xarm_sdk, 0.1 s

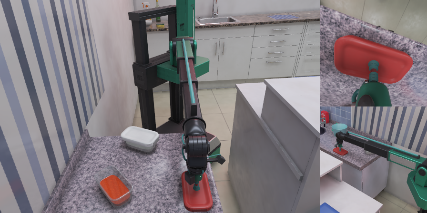R 716 -711 13, 0 1 -100, 98 -22 0, 0. Camera 1052 -1168 673, -64 59 -49, 70 71 -6
arm.set_servo_cartesian([715.8, -710.8, 12.7, 179.8, -0.4, 77.2])
arm.set_gripper_position(0)

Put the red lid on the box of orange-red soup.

arm.set_servo_cartesian([715.9, -711.6, 14.6, 179.8, -0.4, 77.5])
